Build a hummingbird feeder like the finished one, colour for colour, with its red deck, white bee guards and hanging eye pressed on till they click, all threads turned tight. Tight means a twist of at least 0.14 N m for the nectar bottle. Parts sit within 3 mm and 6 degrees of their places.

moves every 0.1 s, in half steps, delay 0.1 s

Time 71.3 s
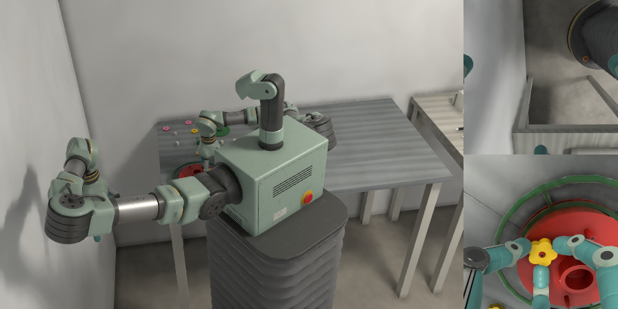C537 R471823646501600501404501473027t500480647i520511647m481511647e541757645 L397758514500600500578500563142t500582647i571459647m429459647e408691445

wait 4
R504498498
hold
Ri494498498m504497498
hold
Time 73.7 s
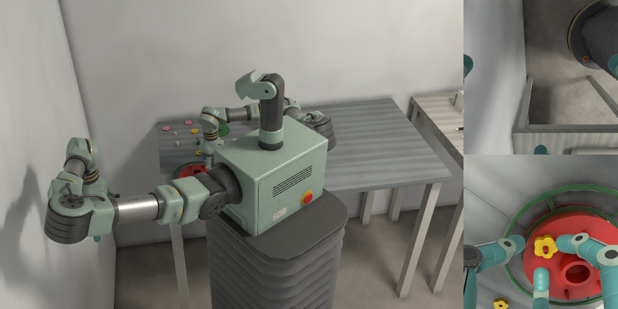C537 R475817645500600501404501472037t500473647i523513647m477514647e544754647 L396758514500600500578500563142t500582647i571459647m429459647e408691445

R621480475497490500500
R634488475498490499500e621484510
R640494477498488499500
R640496480500490500500
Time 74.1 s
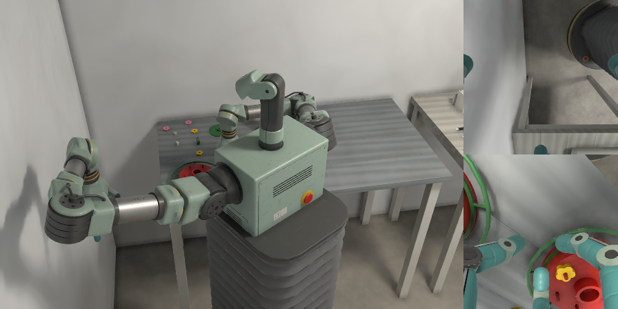C537 R494814641500600500406500467037t500473647i523513647m477514647e561751650 L397758514500600500578500563142t500582647i571459647m429459647e408691445

R641496485500490500500
R641496488498490499500
R642498494498488499500
R642502496498488499500
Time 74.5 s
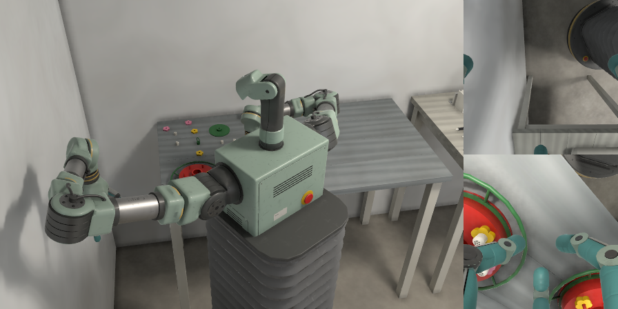C537 R517813639500600500408500461037t500473647i523513647m477514647e583748648 L397758514500600500578500563142t500582647i571459647m429459647e408691445

R640506502500490500500
R640512505500490500500
R639516510500490500500
R639520514500490500500
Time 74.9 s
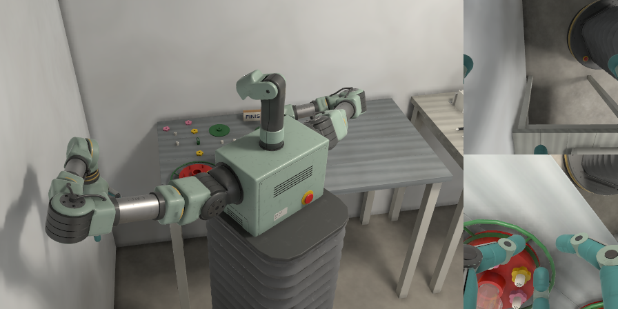C537 R539815640500600500410500456037t500473647i523513647m477514647e606742641 L397758514500600500578500563142t500582647i571459647m429459647e408691445

R636520517500490500500
R635522521500488500500
R636522524501488498500
R630520528501490498500
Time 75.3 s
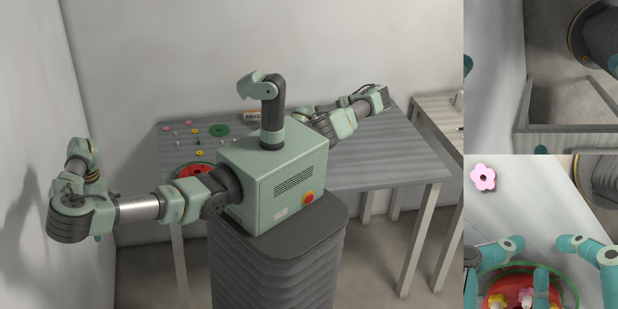C537 R561818643500600500413500450037t500473647i523513647m477514647e623733631 L397758514500600500578500563142t500582647i571459647m429459647e408691445

R620518528500492500500
R598514523500492500500
R572510518
R545506510
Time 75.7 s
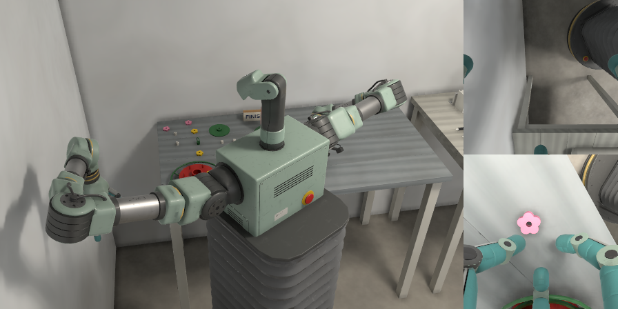C537 R580822647500600500416500446037t500473647i523513647m477514647e632723622 L397758514500600500578500563142t500582647i571459647m429459647e408691445

hold
hold
hold
hold
hold
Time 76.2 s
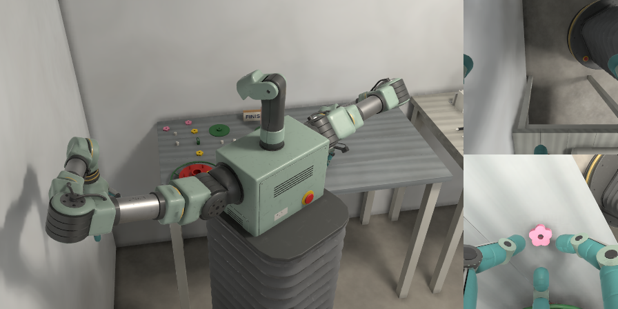C537 R584822648500600500416500445037t500473647i523513647m477514647e633721621 L397758514500600500578500563142t500582647i571459647m429459647e408691445

hold
R498498499
hold
hold
R500498497
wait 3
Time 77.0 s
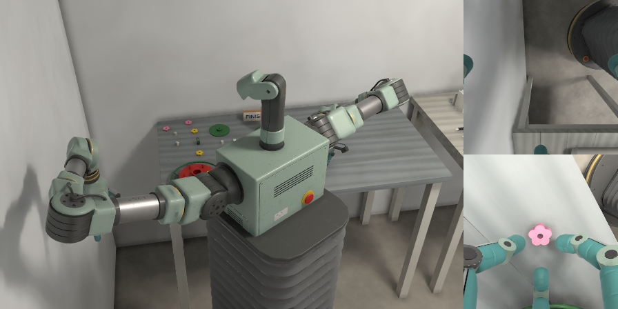C537 R584823648500600500416500445037t500473647i523513647m477514647e633721621 L397758514500600500578500563142t500582647i571459647m429459647e408691445

R503520500t500498500i502502500m497501500
R503542500
R503558500m498501500
R501556498
